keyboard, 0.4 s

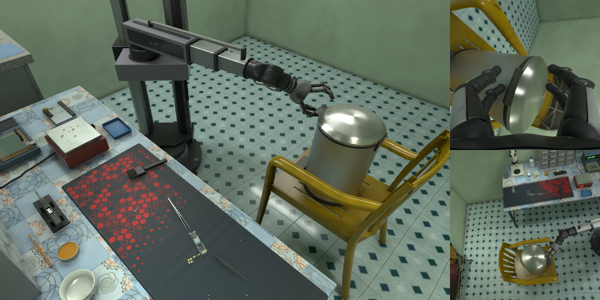R 388 696 1032, 87 50 -1, 50 -87 1, 77, tips 18 -47 147, 18 46 147, -18 46 147, -18 -46 147. Camera 1457, 0 68 74, 100 0 0

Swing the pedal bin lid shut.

> a67 w1 z43 thumb 0 -20 0 index 0 22 0 middle 0 22 0 ring 0 -23 0
